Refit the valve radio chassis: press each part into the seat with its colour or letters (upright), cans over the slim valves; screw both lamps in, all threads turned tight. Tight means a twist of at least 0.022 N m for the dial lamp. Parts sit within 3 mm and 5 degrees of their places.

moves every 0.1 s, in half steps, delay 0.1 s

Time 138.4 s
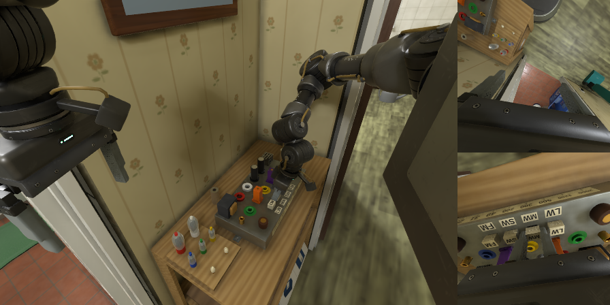C535 R535650388480597514444500417026e573551431 L449556299500600500471500404110e473479243

R500502500500500500500
hold
R500502500
R500504500
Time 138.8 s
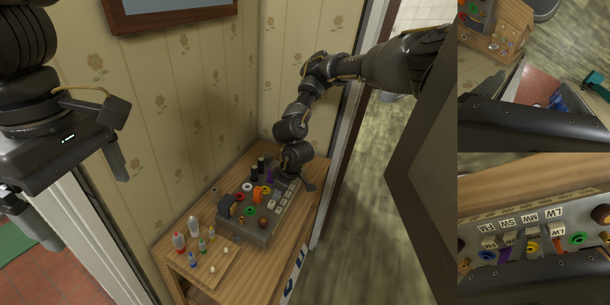C535 R535650388479597514444500417026e573552430 L449555299500600500471500404110e473479243

R500510500
R500518500
R501526499
R501532499
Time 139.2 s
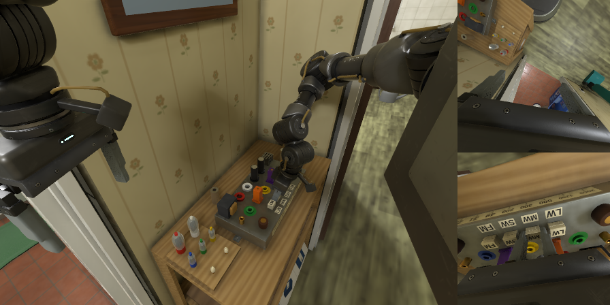C535 R535651388479597514444500417026e573552430 L449555299500600500471500404110e473479243

R501534499
hold
hold
R501514499
